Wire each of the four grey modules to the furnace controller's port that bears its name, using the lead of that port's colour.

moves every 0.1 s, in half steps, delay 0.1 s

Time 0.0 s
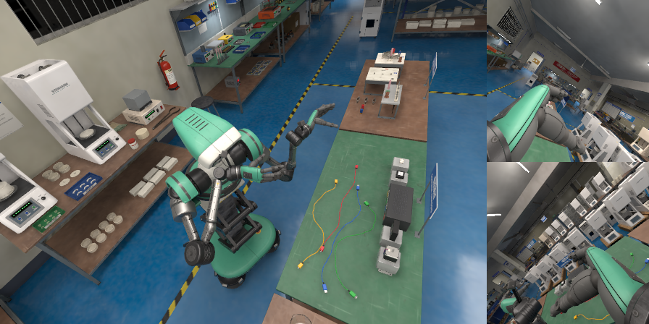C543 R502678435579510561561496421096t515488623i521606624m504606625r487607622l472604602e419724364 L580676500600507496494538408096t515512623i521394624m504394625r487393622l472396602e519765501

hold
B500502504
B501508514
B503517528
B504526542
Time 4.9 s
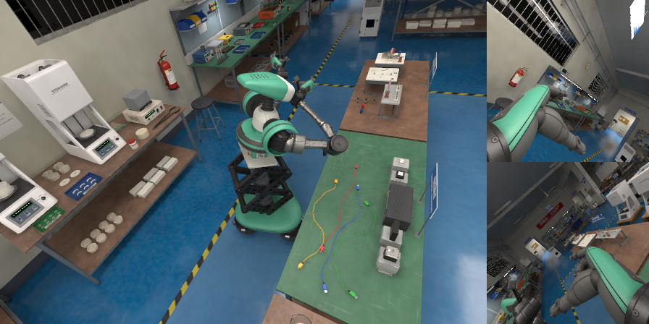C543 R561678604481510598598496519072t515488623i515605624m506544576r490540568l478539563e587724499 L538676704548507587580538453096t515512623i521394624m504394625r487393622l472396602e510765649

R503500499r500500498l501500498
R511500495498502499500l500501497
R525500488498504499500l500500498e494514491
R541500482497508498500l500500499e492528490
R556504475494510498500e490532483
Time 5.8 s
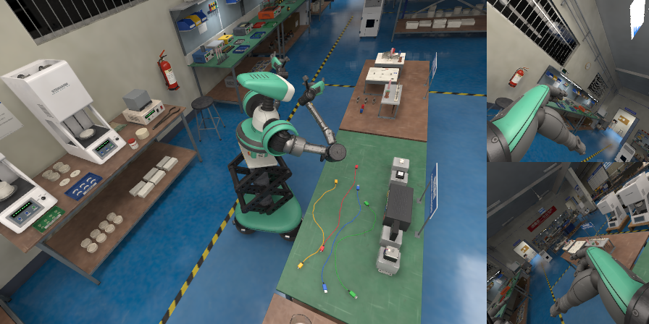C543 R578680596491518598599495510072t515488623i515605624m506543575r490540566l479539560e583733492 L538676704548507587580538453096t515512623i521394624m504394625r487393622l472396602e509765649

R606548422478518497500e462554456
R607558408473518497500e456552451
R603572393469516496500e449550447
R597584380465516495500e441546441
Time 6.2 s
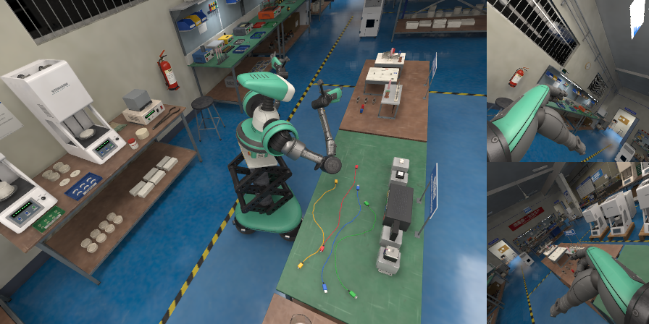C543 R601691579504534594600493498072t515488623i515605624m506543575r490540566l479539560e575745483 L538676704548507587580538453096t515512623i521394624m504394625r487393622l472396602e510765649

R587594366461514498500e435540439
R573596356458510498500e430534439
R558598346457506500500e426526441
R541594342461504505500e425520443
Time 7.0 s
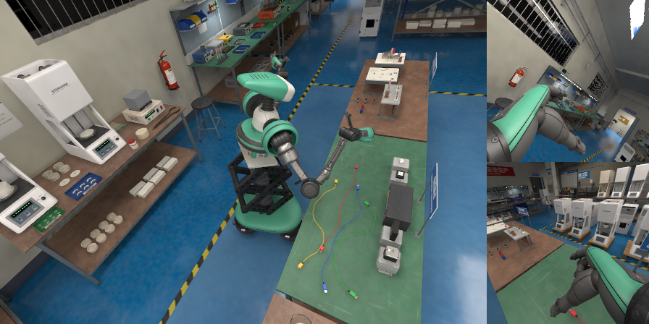C543 R627731516511576564599492492072t515488623i515605624m506543575r490540566l479539560e545758459 L538676704548507587580538453096t515512623i521394624m504394625r487393622l472396602e510765649

R479542363507508512500e430502472
R471534367512510511500e431502478
R462526373513510509500e435500483
R458518380511510505500e436496484
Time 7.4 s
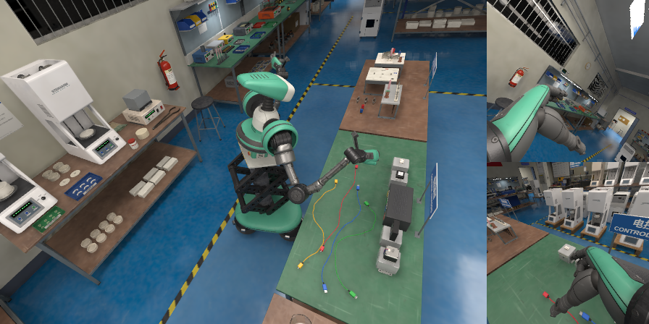C543 R623740490509575565599500487072t515488623i515605624m506543575r490540566l479539560e529759453 L538676704548507587580538453096t515512623i521394624m504394625r487393622l472396602e510765649

R453512387509512501500e440492486
R450506394507512500500e443490488
R450500406506510499500e449488490
R454494418505508496500e456488490
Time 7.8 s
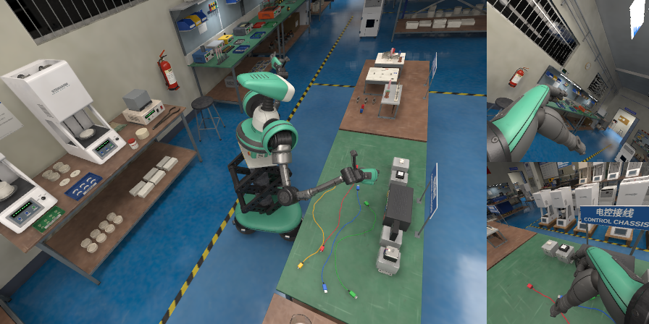C543 R613743461513570570598503478072t515488623i515605624m506543575r490540566l479539560e516758450 L538676704548507587580538453096t515512623i521394624m504394625r487393622l472396602e510765649

R457492431505508496500e462488492
R463490444502508497500e468488493
R469490457499506497500e474490495
R475494469501504498500e481492497
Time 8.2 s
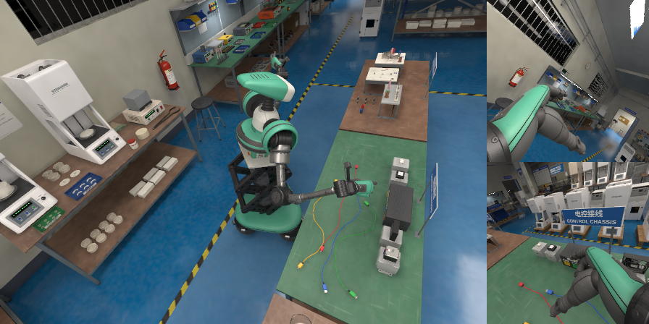C543 R604741446520567571596501472072t515488623i515605624m506543575r490540566l479539560e507755448 L538676704548507587580538453096t515512623i521394624m504394625r487393622l472396602e510765649

R485496480e489494498
R494496491
hold
hold
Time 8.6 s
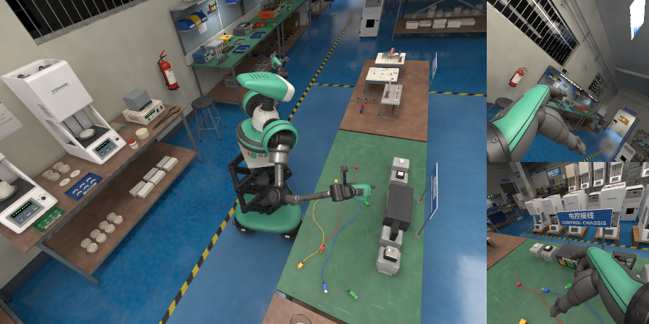C543 R600740441522567571596500471072t515488623i515605624m506543575r490540566l479539560e505754448 L538676704548507587580538453096t515512623i521394624m504394625r487393622l472396602e509765649

R518514502496496499500t500503501i500492502
R534532503492490502500t500509501i500487501
R545554504489486502500t500511501i500485501
R548570503486482503500t500511500i500489500
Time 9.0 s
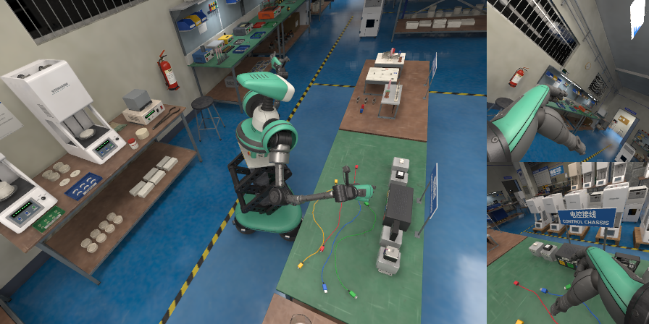C543 R604743442519569570597500474063t515492624i515597626m506543575r490540566l479539560e507753447 L538676704548507587580538453096t515512623i521394624m504394625r487393622l472396602e509765649

R544586506486482503500t500512500i500488500
R538594504484482502500t500513500i500488500
R528590502484482502500t500513500i500489500
R519578503484482502500t500511500i500490500
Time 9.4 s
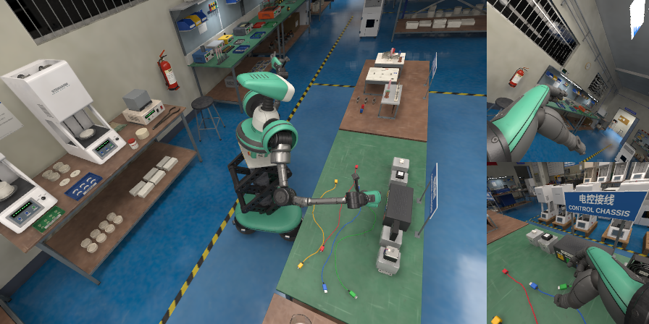C543 R613761442508576565599500488039t515507624i515580626m506543575r490540566l479539560e513753446 L538676704548507587580538453096t515512623i521394624m504394625r487393622l472396602e509765649

R512562503486482500500t500510500i500495500
R506548502487484498500t500505500
R502532501491490499500t500509499i501487498m500500498r500500499l500500499
R500518500496496499500t500501500i500498500m500501500r500500501l501500500
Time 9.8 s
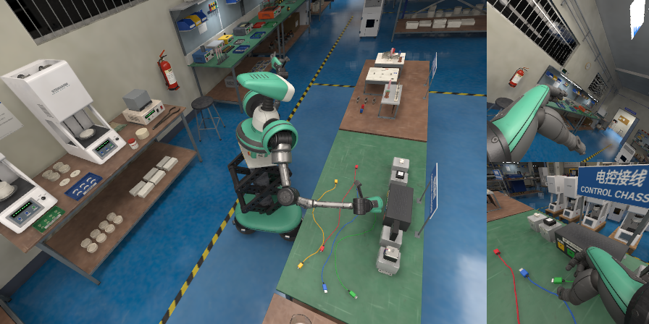C543 R615776442499582557600500502023t515520624i515572626m506543575r490540566l479539560e517753445 L538676704548507587580538453096t515512623i521394624m504394625r487393622l472396602e509765649

R500506500t500502500i500498500r500500501
Ri499505500m500500501
Ri499502500
hold
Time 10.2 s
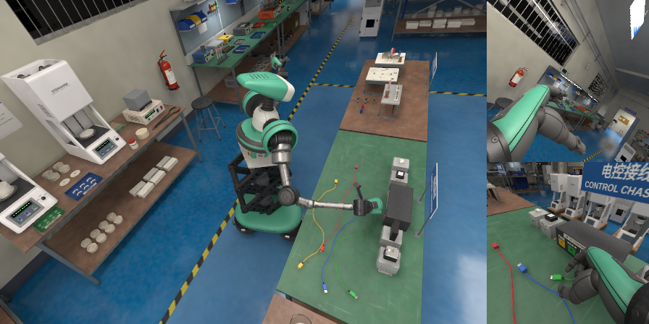C543 R616778442498583556600500504018t515523624i516568625m506544574r490540566l479539560e517753446 L538676704548507587580538453096t515512623i521394624m504394625r487393622l472396602e509765649

R501502503
R506512509e499498497
R512522518
R511528519499500502500
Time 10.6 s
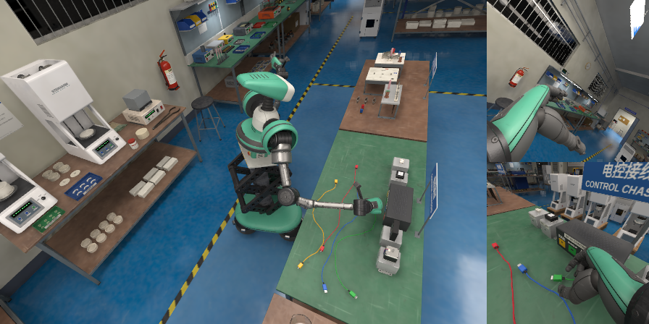C543 R616780443498583556600500504018t515523624i515570625m506543574r490540566l479539560e517753446 L538676704548507587580538453096t515512623i521394624m504394625r487393622l472396602e510765649

R509530518
R506526513
R504522508
R503516507
